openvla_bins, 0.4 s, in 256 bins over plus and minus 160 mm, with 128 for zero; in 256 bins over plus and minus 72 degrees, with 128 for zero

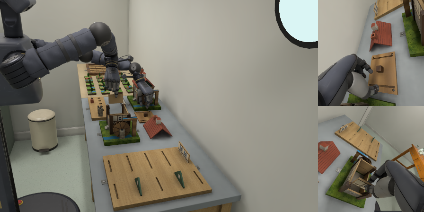R -221 -60 1313, -5 94 34, 23 34 -91, 0, tips 15 39 125, 16 55 126, 6 44 69, -10 40 61, -21 40 56. L -87 -5 1511, -7 92 38, -74 -30 60, 20, tips 15 -22 124, 16 -72 126, 7 -44 74, -10 -40 66, -21 -39 59. Base. Camera 1499, 6 -92 -39

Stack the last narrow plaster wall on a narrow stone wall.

127 131 130 130 127 128 1 128 128 128 128 128 128 128 128 128 128 128 128 128 128 128 128 128 128 128 128 128 53 128 128 128 128 128 128 128 128 128 128 128 128 128 128 128 128 128 128
